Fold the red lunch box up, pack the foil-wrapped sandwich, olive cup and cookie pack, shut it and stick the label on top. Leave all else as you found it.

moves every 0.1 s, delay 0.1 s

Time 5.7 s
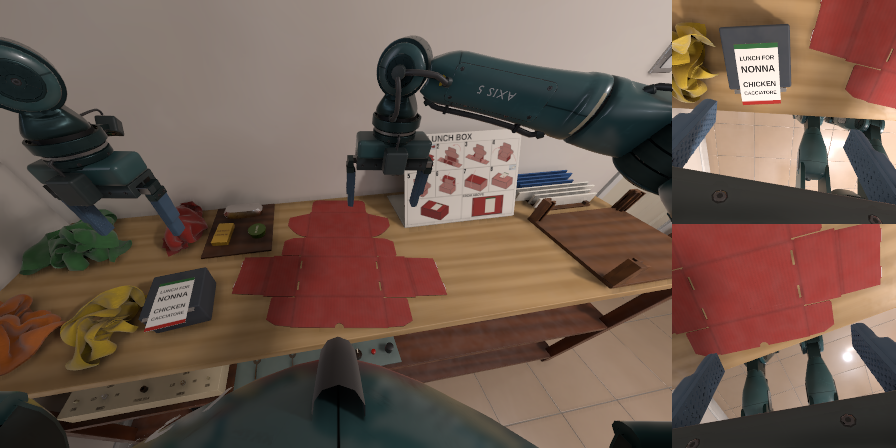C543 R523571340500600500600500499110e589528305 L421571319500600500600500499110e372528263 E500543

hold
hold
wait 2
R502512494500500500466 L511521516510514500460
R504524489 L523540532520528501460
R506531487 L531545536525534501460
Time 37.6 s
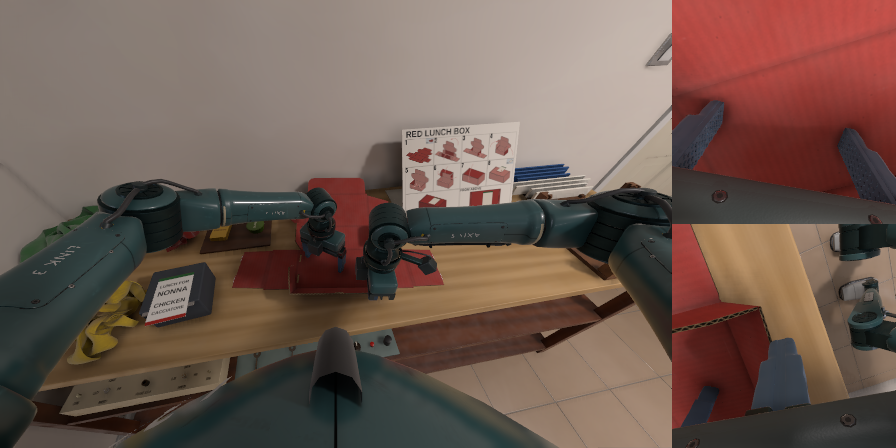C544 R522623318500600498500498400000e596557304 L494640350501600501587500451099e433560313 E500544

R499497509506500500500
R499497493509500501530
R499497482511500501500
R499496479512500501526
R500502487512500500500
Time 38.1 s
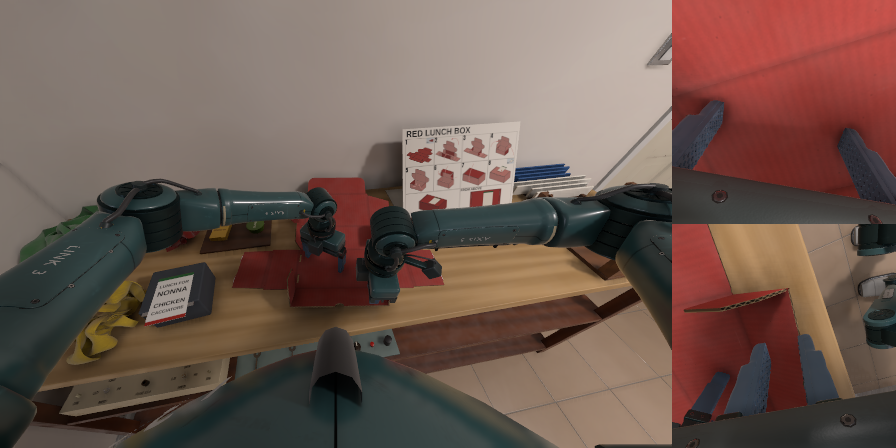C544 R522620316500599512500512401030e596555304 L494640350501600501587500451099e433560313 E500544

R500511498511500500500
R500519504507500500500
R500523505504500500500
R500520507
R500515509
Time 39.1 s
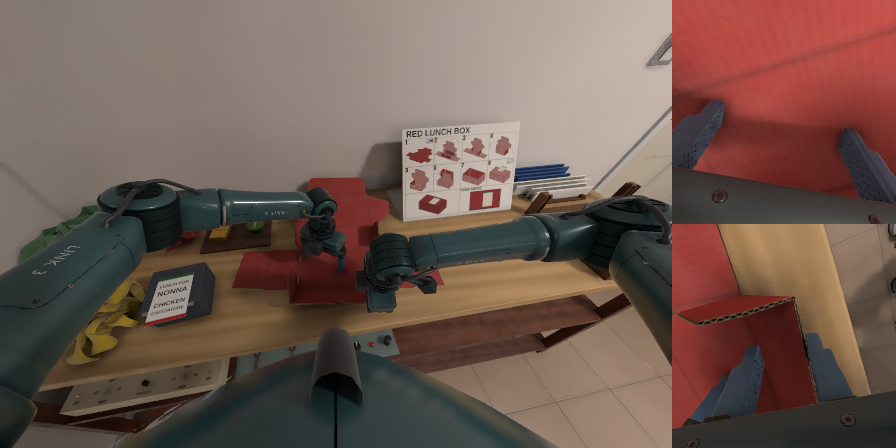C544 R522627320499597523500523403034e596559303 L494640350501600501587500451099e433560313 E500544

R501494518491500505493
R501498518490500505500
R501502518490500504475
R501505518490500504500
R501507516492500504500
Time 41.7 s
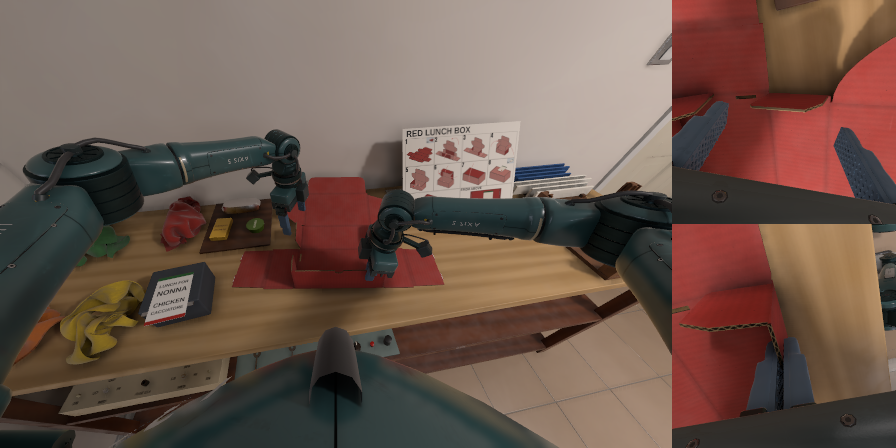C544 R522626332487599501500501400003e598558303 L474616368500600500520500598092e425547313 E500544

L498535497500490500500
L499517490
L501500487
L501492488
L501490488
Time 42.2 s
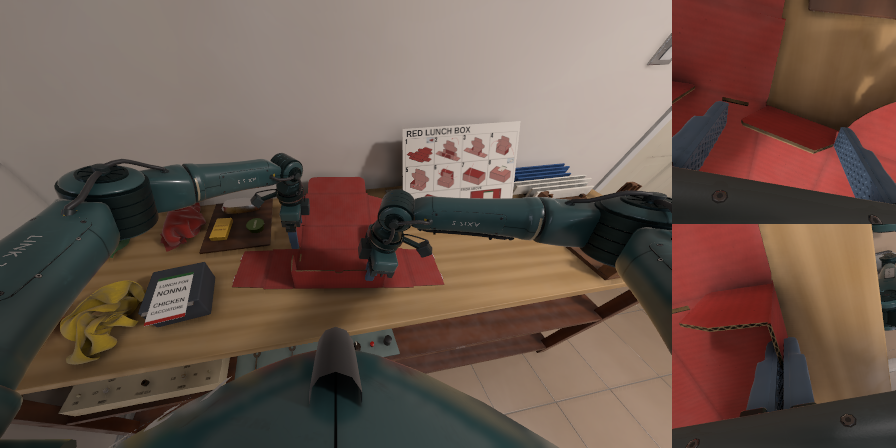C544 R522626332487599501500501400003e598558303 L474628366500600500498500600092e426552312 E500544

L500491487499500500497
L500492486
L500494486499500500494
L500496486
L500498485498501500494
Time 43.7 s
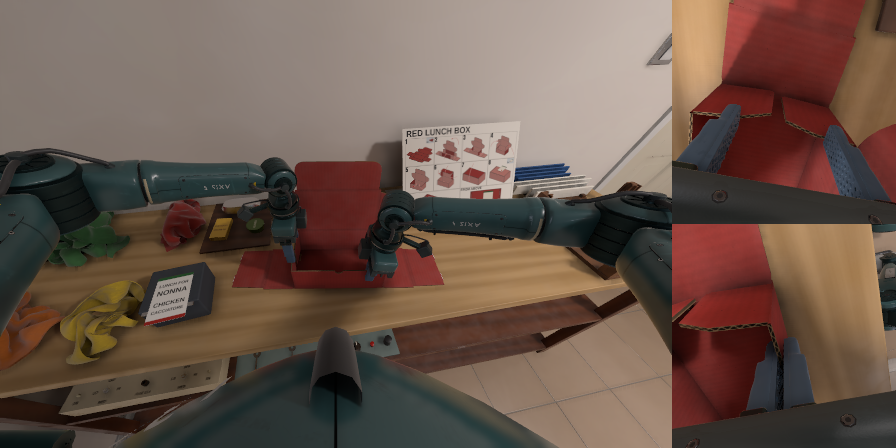C544 R522626332487599501500501400003e598558303 L474621347500600501498499600072e412547308 E500544

L500516498
hold
hold
R500510500498501499515
R500505501
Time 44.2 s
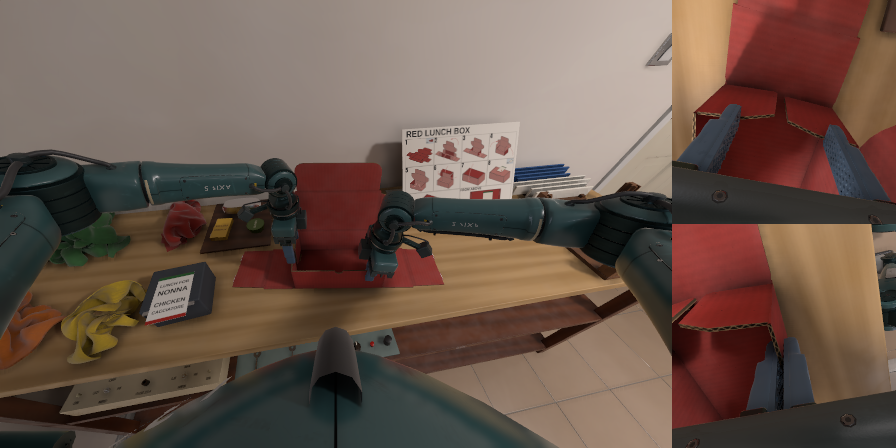C544 R522626332487599502500502400003e598558303 L474621347500600500498500600072e412547309 E500544

R499493503
R500481503
R502474502
R507470502500497500482
R526474505501483499500
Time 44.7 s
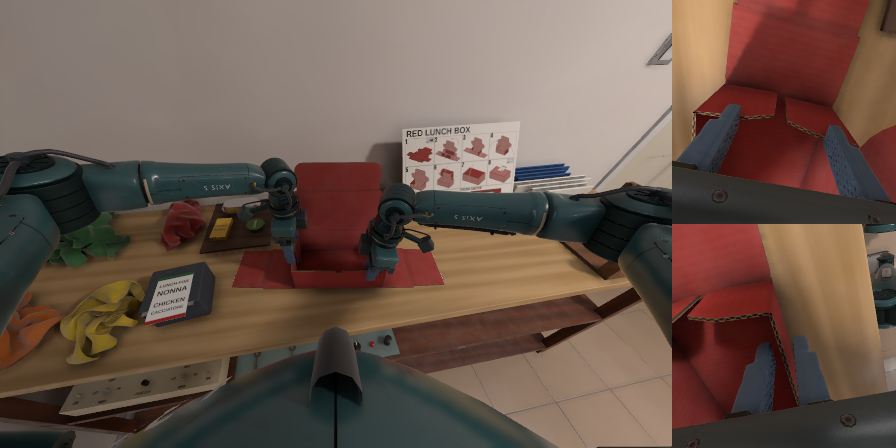C544 R522621332488599501500501400018e598555303 L474621347500600500498500600072e412547308 E500544

R547482510501469498500
R559495516502461497500
R560506521502459497500
R559513524502459497500
R557518524502459498500e515501485
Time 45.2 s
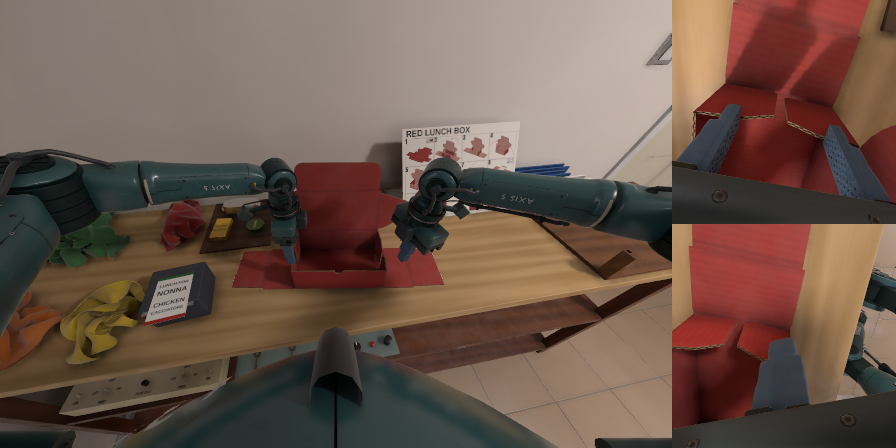C544 R544613337492600498549503413000e610550294 L474621347500600500498500600072e412547308 E500544

R555525522503458498500e512503487
R551531520503458497500e507506492
R545540517503459497500
R538543514503460497500
R524539509502468498500
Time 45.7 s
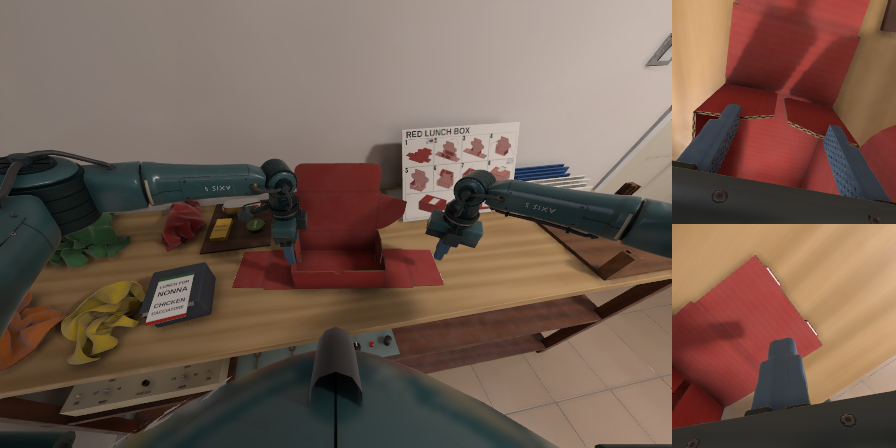C544 R572627347497600499595502468000e616553288 L475621347501600500498500600072e412547308 E500544

R509529505501479498500
R498517503501489499500
R494508502
R492502502
R491501501
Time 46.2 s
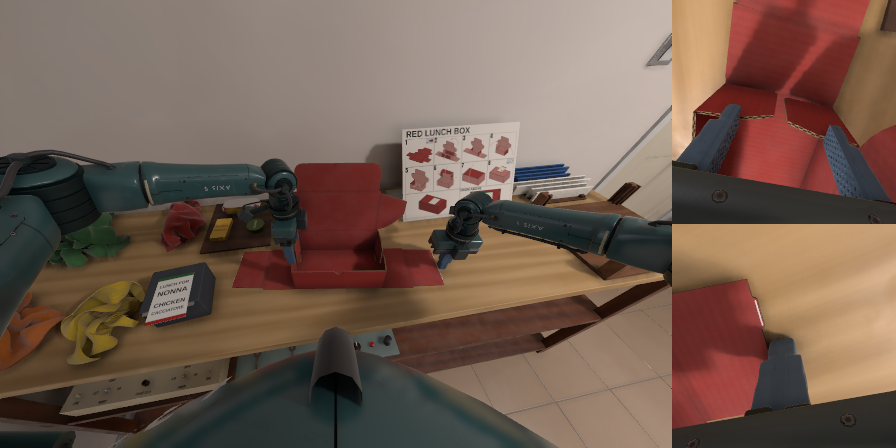C544 R577640349500600500600500502000e615558289 L474621347501600500498500600072e412547308 E500544

R493498501
R493495501
R493490502 L499515499496500500500
R492486502
R489483502
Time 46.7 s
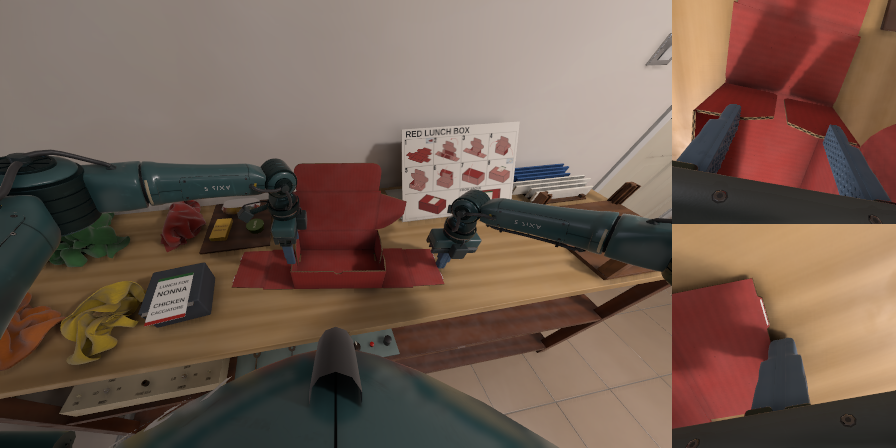C544 R576638349502600500600498501000e614557289 L474621347501600500498500600072e412547308 E500544

R487480502
R482479502
R479479502
R474481502
R470485502
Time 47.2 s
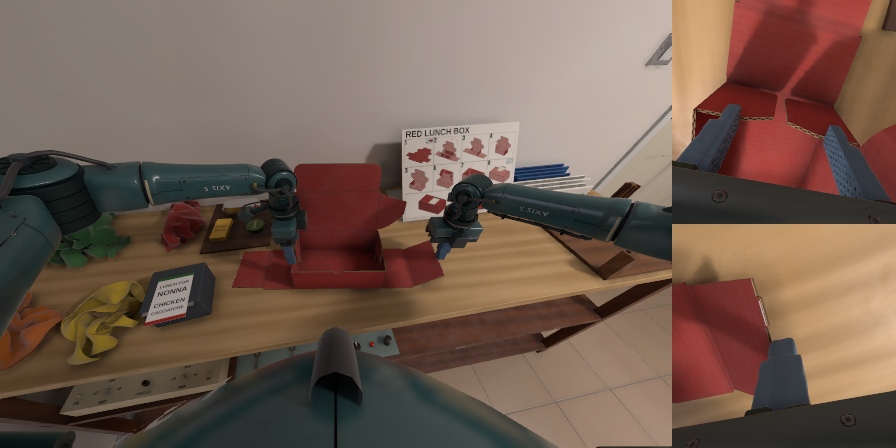C544 R572627349502600500600498501000e614554290 L474621347501600500498500600072e412547308 E500544

R465495502500500505500
R463505501499500507500e489503510 L498515500
R464508501499500509500e490506508
R466509501500500510500e491507507
R469515501500500510500
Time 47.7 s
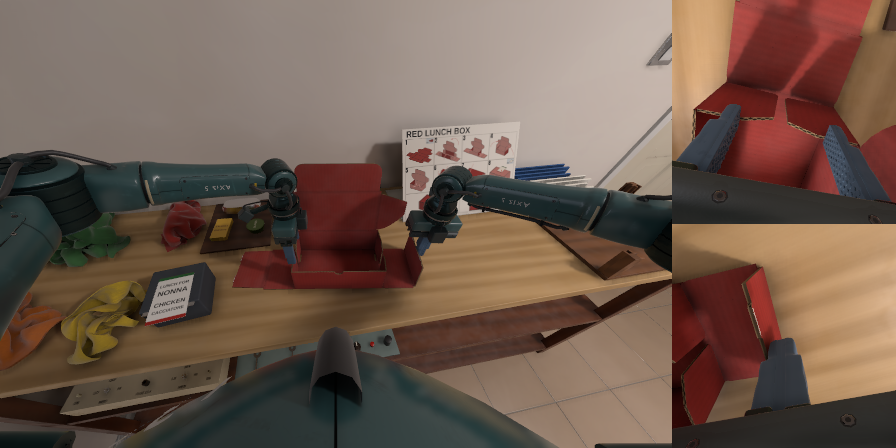C544 R556624349493600500600507501000e610554295 L475621347501600499498501600072e412547308 E500544

R472521501499500510500
R479524501499500510500
R486524501500500509500
R492519501500500506500
R498511501499500502500
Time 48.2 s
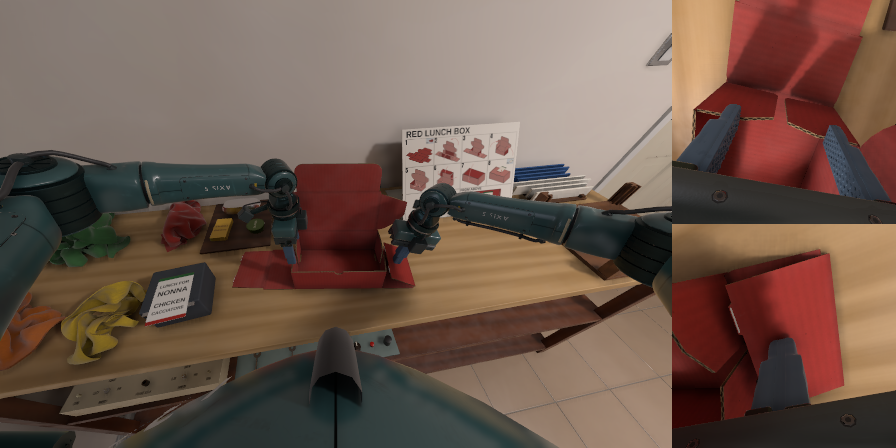C544 R543633349476597500597524501000e607561296 L475621347501600500498500600072e412547308 E500544

R507497502499500497500
R518486502500500492500
R530486502500500488500
R537494502500500486514
R533511502500500487500
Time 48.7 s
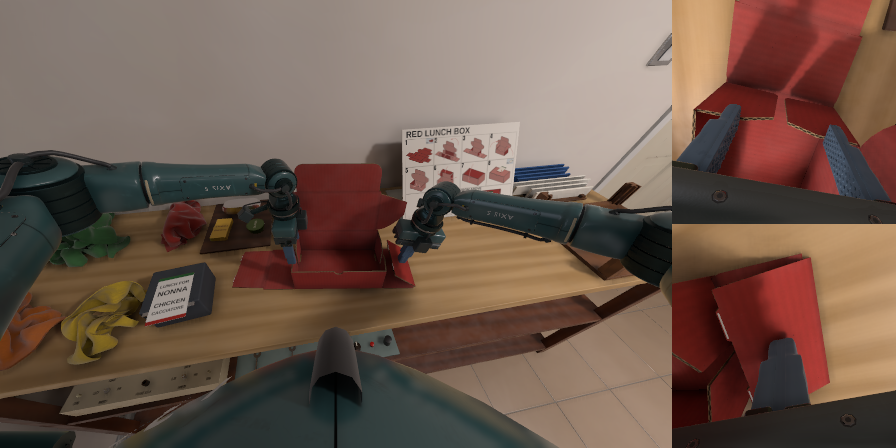C544 R549631349483599500599517501000e608558295 L475621347501600500498500600072e412547308 E500544

R526524502500500489536
R517526502499500493500
R512518502499500496500
R506510501
hold
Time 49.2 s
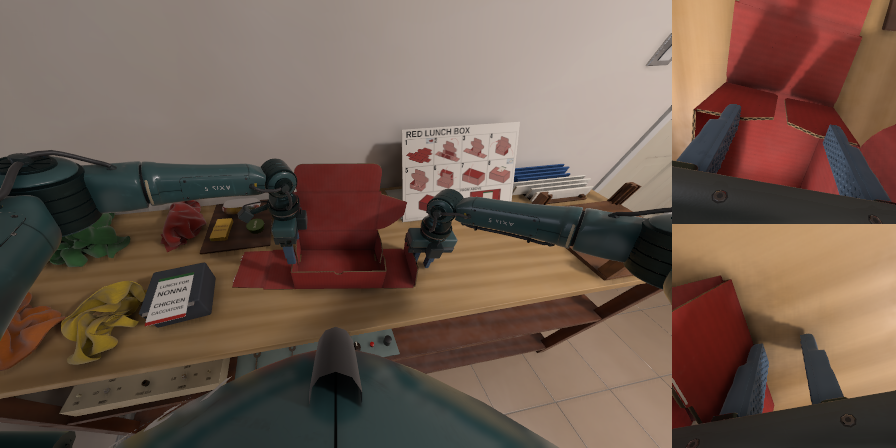C544 R562639349500600500600500501034e608559295 L475621347501600500498500600072e412547308 E500544

R500502502
R500501502
hold
hold
R499501502
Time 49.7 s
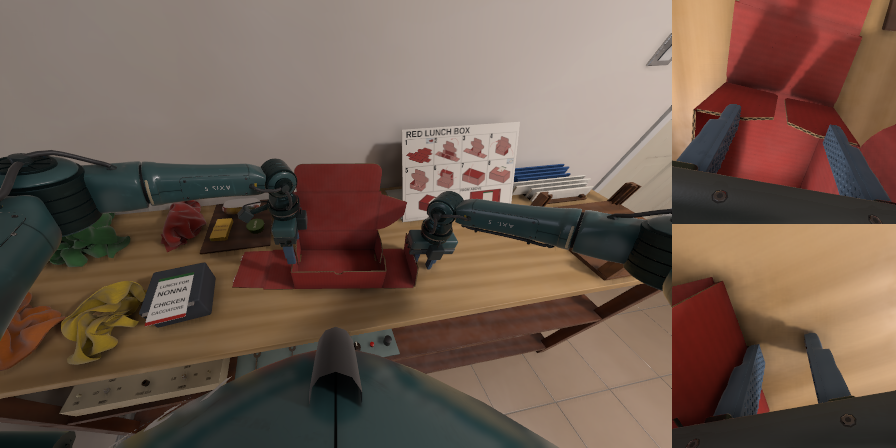C544 R562639349500600500600500501036e608560294 L475621347501600500498500600072e412547308 E500544

hold
hold
hold
R500502502500500500510
R501502502500500500512
R500502502500500501500
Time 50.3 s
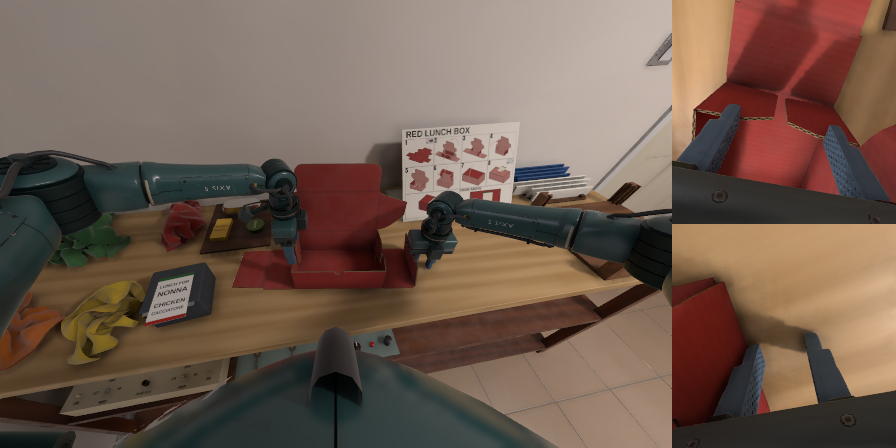C544 R562639349500600500600500501038e608560295 L475621347501600500498500600072e412547308 E500544

R496502502500500502500
R495499502500500504500
R496496502500499505500
R495491502500499507500
R493487502500500509500
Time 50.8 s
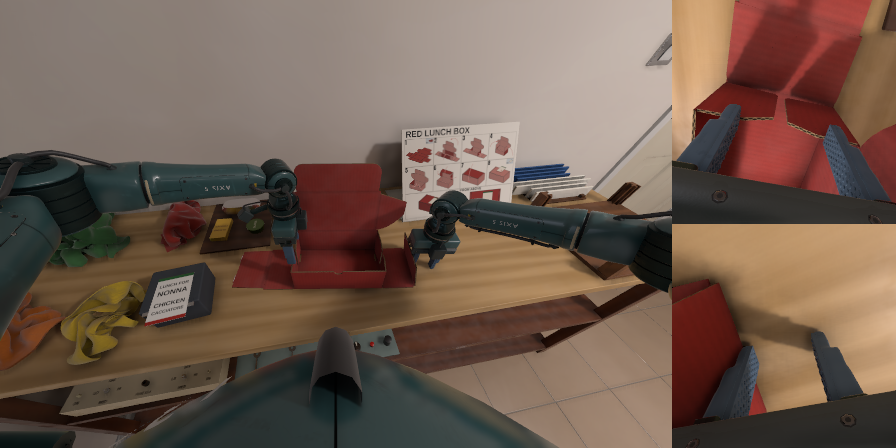C544 R563639349497600500600503501047e610559293 L475621347501600500498500600072e412547308 E500544

R490483501499500512500
R486481501499500516500
R480479502500500519500
R475480502500500520500
R470482501500500519500
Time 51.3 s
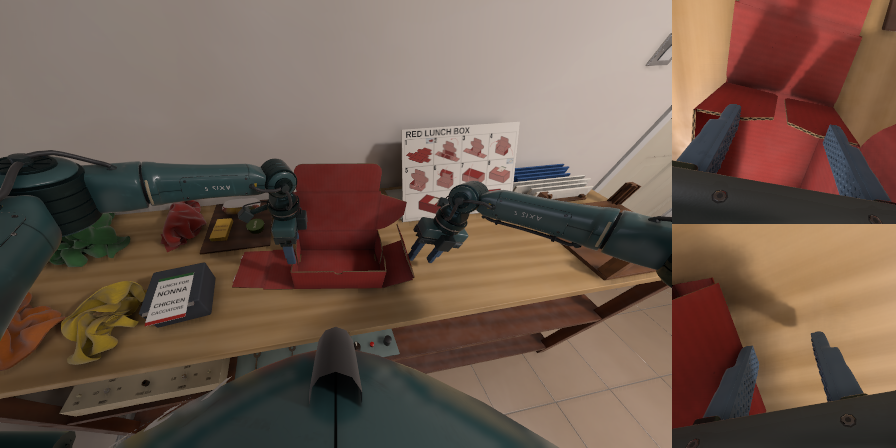C544 R559630349475597500597525501047e614558289 L475621347501600500498500600072e412547308 E500544

R468484501499500517500
R471484501499500513500
R476484501500500508500
R474488501500500504500e494496508
R470496501
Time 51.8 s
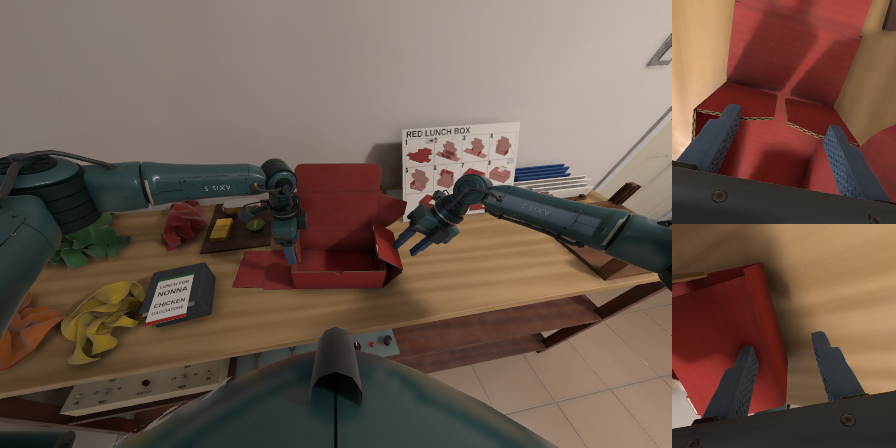C544 R545620349451587500587549501048e615560288 L475621347501600500498500600072e412547308 E500544

R468503501499500499500
R471507501500500498504
R476512501500500495500
R482514502500500491500
R488515502500500485500
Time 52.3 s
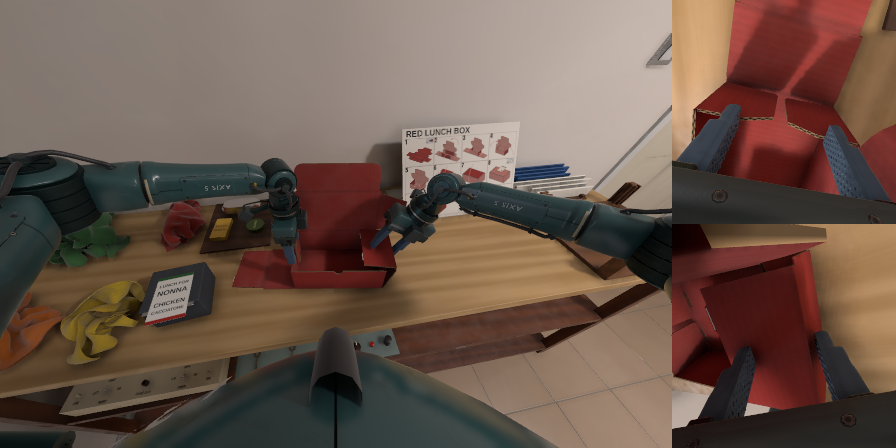C544 R530620348453588500588547501052e608559295 L475621347501600500498500600072e412547308 E500544

R493515501500500480492
R498514502500500478500
R502515502500500478490
R505516502500500481490
R506516501501500485490
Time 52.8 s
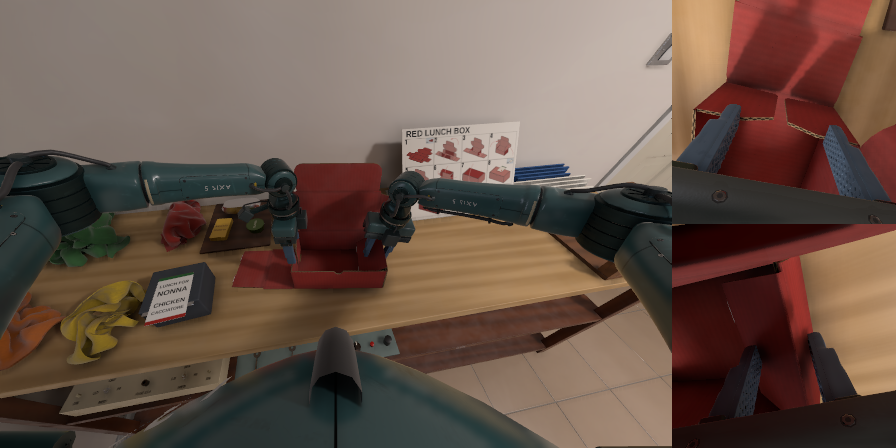C544 R528626349486599501599514501038e595556305 L475621347501600500498500600072e412547308 E500544

R507514503507500491490e495497503
R507512505514500497490e509497496
R507512506517500501490e516500492
R506512507518500501490
R504512506517500501500
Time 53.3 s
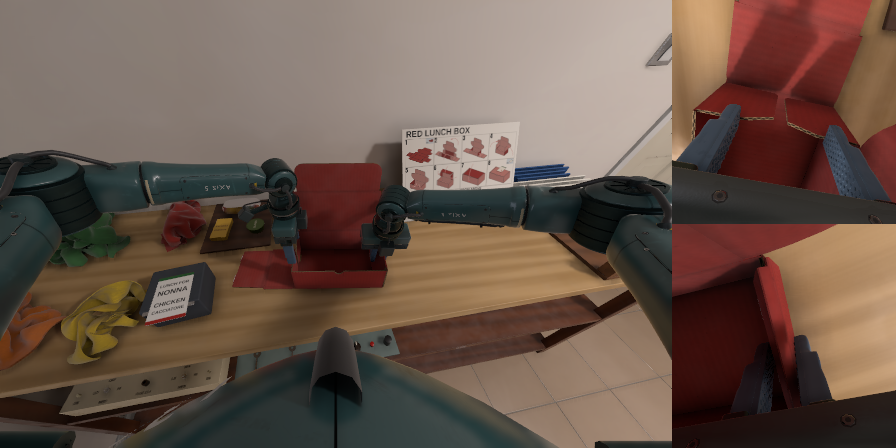C544 R531631350500598518600500501019e594554306 L475621347501600500498500600072e412547309 E500544

R502512505515500501500
R502510504509500500500
R502508503503500500496
hold
R501506502499500500500
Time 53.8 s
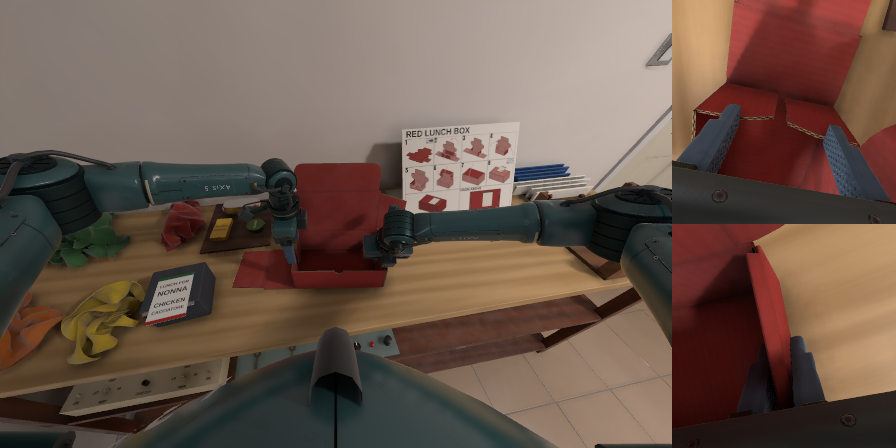C544 R531633351500592538600500501013e597556304 L475621347501600500498500600072e412547309 E500544

R501506502
R501507502499500500497
R501510502
R501513502499500500497
R501515502
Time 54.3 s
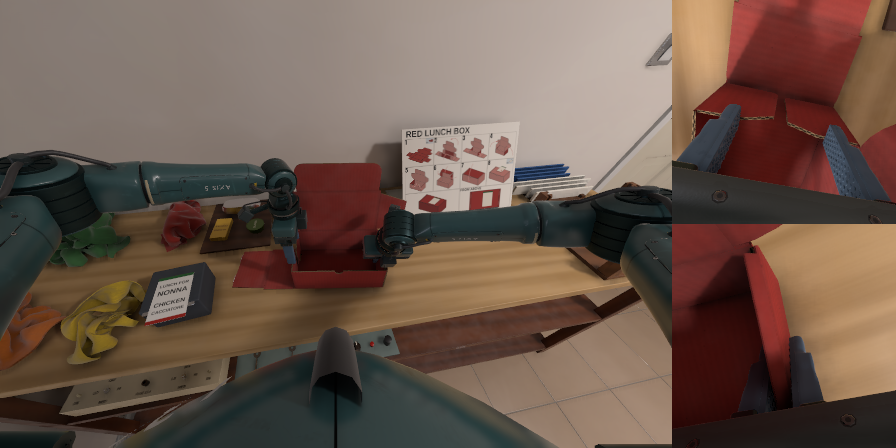C544 R532633351500592538600500501012e597556304 L475621347501600500498500600072e412547309 E500544

R500517501
R500517501
R500516500499500501497
R500518500
R500520500
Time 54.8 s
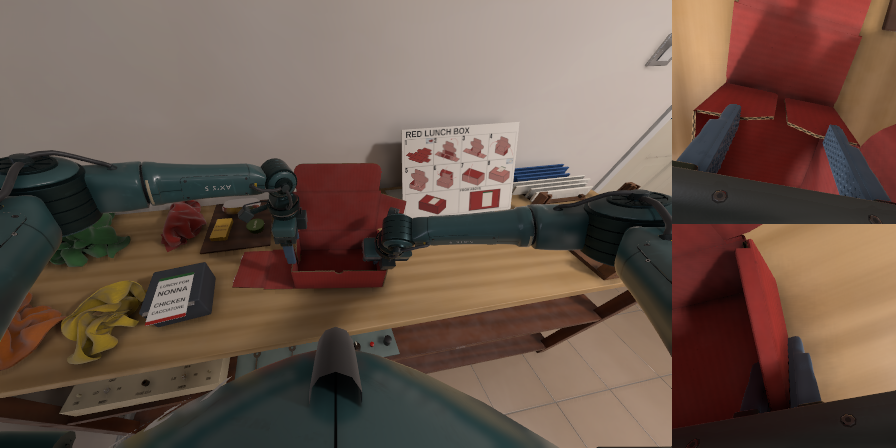C544 R532636352500592539600499501009e597557304 L475621347501600500498500600072e412547309 E500544

R500522500
R500522500
R500522500
R500520500499500501500
hold
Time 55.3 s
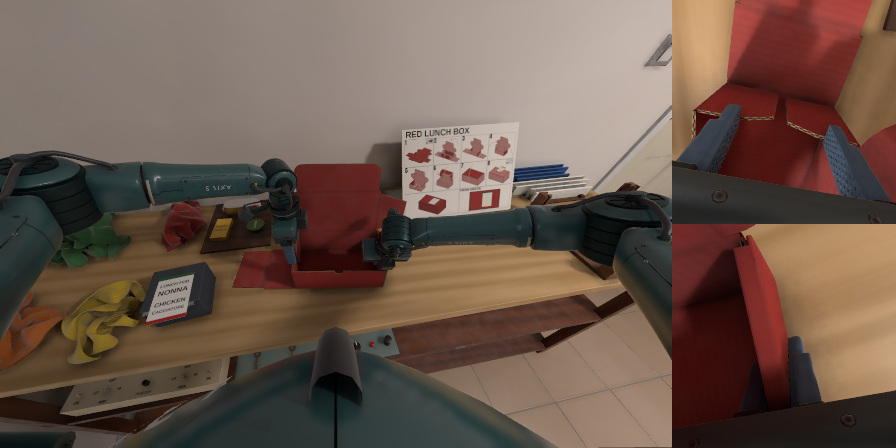C544 R532636352500592538600499501010e596558304 L475621347501600499498501600072e412547309 E500544

hold
R500517501499500501495 L499508501497501501500
R500514502 L500500501497501501460
R500513502 L497492498497501501460
L491485493498503500460
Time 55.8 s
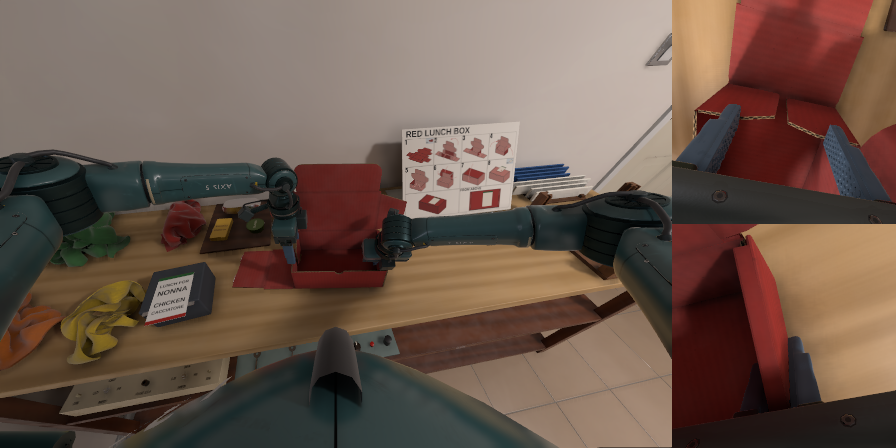C544 R532636351501592538600499501009e596558304 L475621347500600498498502600071e412547309 E500544

L477488486500516500460e475488487
L463497480500531500460e465492480
L454506485500539499460e461498475
L451512495500540499465e465503475
L451516504500540500500e473505479
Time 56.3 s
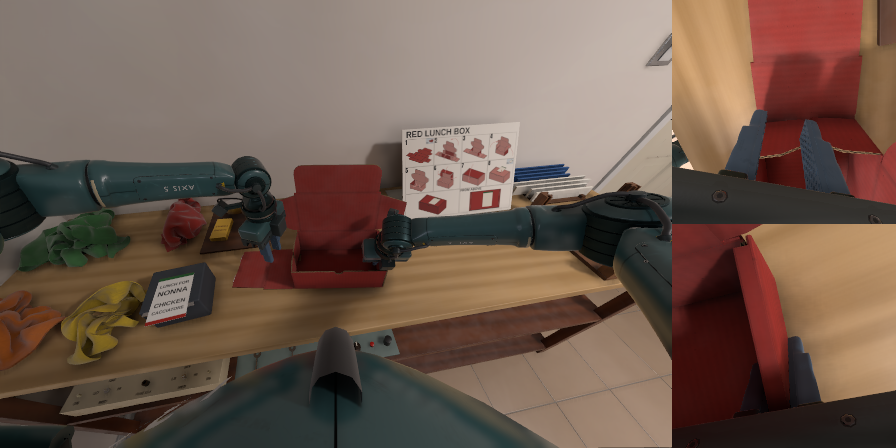C544 R532636352500593538600499501009e596558304 L461617339500600498534502594026e399543301 E500544

L453519509500540500500e479505482
L455524512500540500500
L458528513501540500500
L464535511501541500500
L471538510501539500500
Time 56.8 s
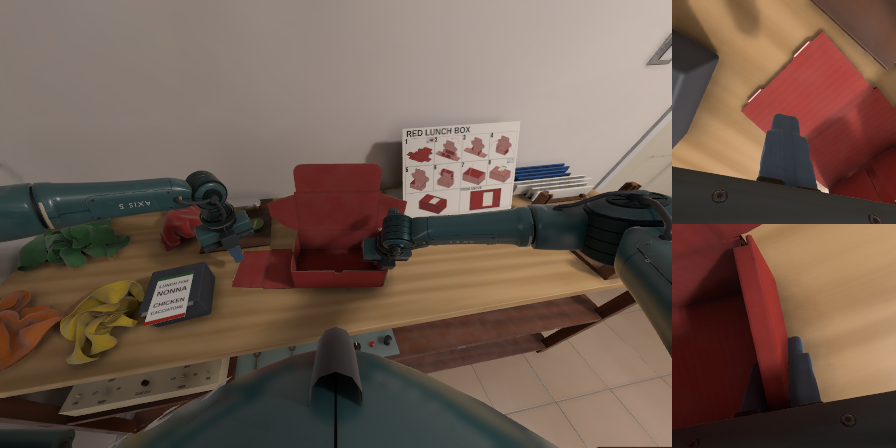C544 R532636351500593538600499501009e597557303 L437627343500600499588501548000e388547291 E500544

L483534507500532500500
L494524505500521500500
L503514503500511500500
L506507502
L508503501
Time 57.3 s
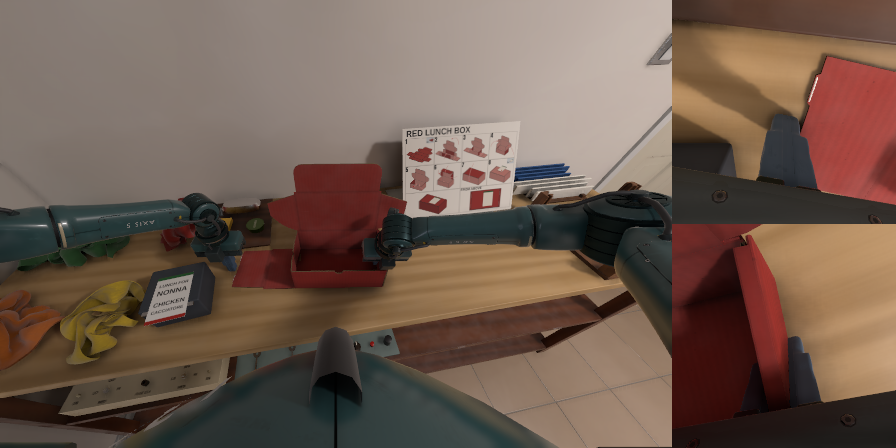C544 R532636351500593538600499501009e597557303 L429640346500600500600500503000e388553291 E500544

L511503501
L509500501
L507496501
L507491501
L508487501
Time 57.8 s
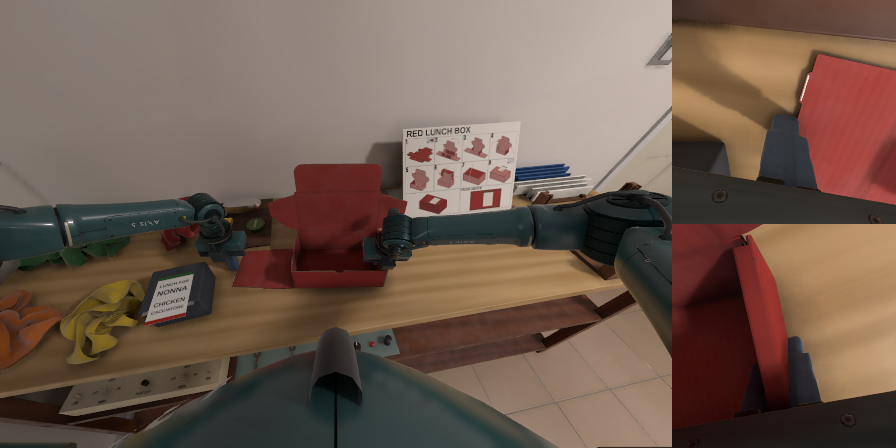C544 R532636351501593538600499501009e597557303 L431640346499600500600501502000e389553292 E500544

L511483501
L514480501
L517478502
L521479502e505488506
L526481502
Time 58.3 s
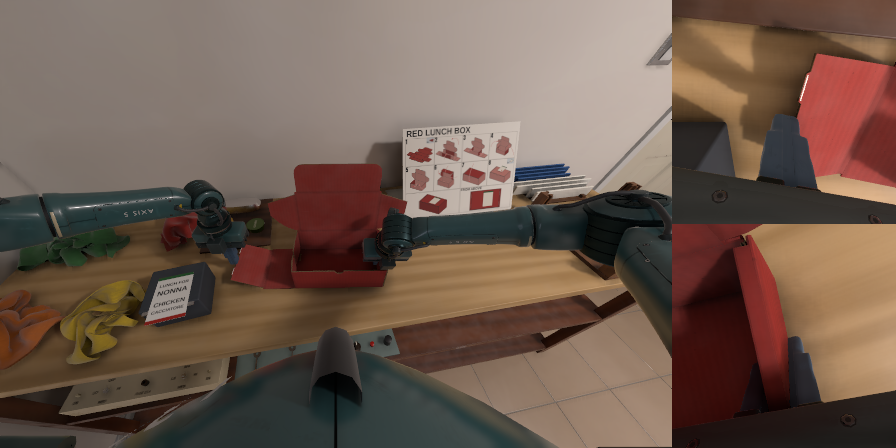C544 R532636352500593538600499501009e597557303 L434631346499600500600502502000e389549292 E500544

L530485502
L536495503500500495500
L538505503500500493500
L536508502500500491500
L534509502500499490500
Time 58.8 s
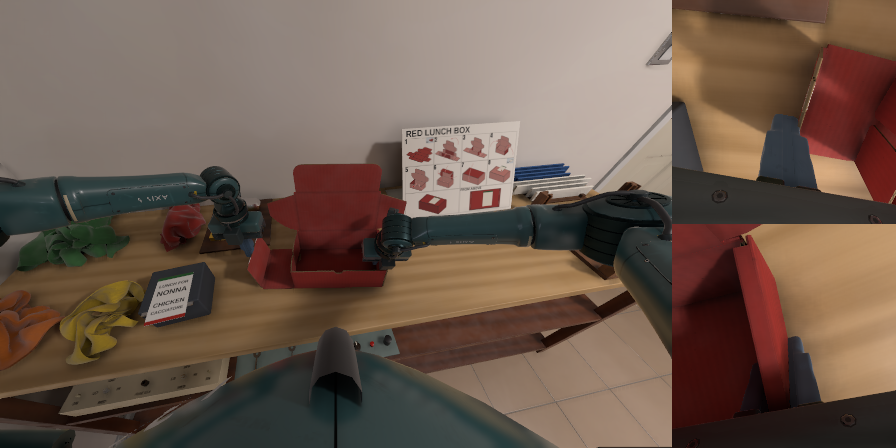C544 R532636351500593538600499501009e596557303 L448625346503600500600497502000e394547297 E500544

L531515502500499490500
L527520502500500490500
L521524502501500490500
L514524502501500491500
L508519502500500494500
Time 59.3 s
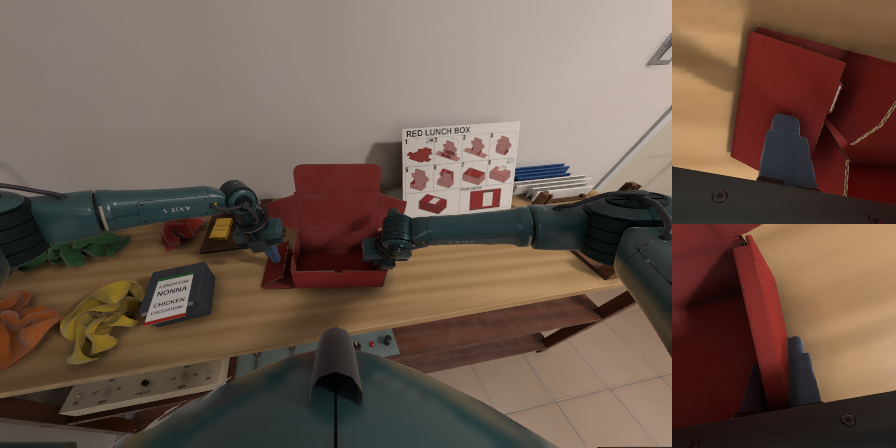C544 R532636351500593538600499501009e597557303 L463632346521598501598479502000e397554299 E500544

L503511502499500498500
L493497501499500503500
L482486501500500508500
L469486500500500512500
L463494500499500513514
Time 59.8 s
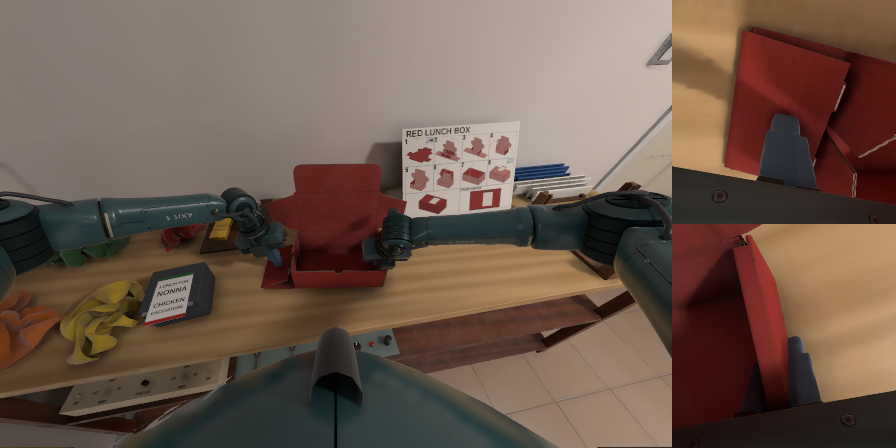C544 R532636351500593538600499501009e596557303 L462634346521598501598479502000e397555299 E500544

L467511500499500513500e499494500
L474524502499500511536e504501503
L482525501499500507500
L487518501499500504500
L494509501
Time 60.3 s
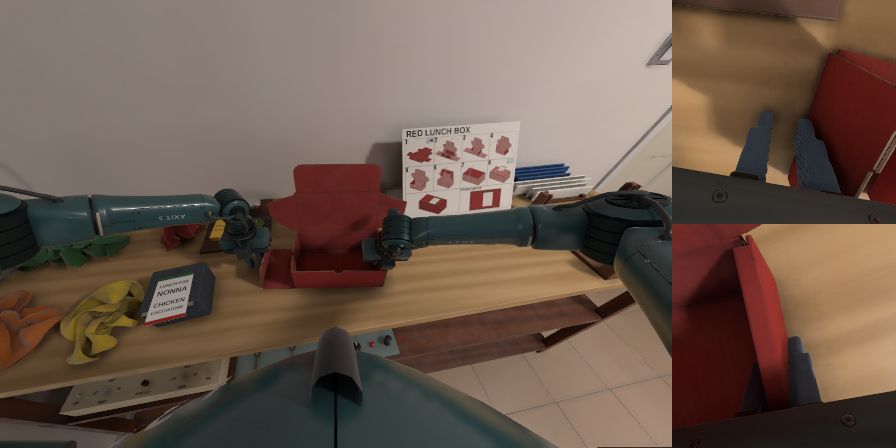C544 R532636351500593538600499501009e596557303 L447639346502600500600498502025e396553298 E500544

hold
hold
L499503501500500500510
L499503501500500500512
L500503501500500499500
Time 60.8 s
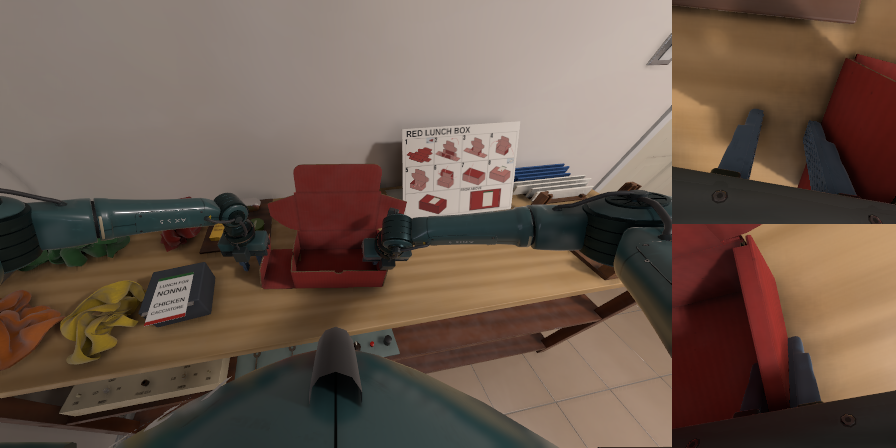C544 R532636352500593538600499501009e596557303 L445641346500600500600500502041e396554298 E500544

L504503501500500498500
L504501501500500496500
L505497501500500494500
L506492501500500493500
L507487501500500492500
